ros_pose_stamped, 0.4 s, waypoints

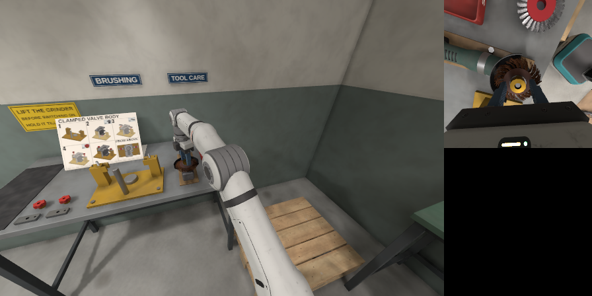R 592 427 924, -1 -1 -100, -67 -74 1, 48. Base. Camera 13 163 1367, 85 12 -52, 14 -99 0
pose: {position: {x: 0.5915, y: 0.4267, z: 0.9241}, orientation: {x: 0.934, y: -0.358, z: -0.002, w: 0.004}}
gripper: {position: 0.0484}
base: {forward: 0.0000, left: 0.0000, turn_left: 0.000}

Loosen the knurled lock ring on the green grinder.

pose: {position: {x: 0.5916, y: 0.4266, z: 0.9240}, orientation: {x: 0.934, y: -0.358, z: -0.002, w: 0.004}}
gripper: {position: 0.0100}
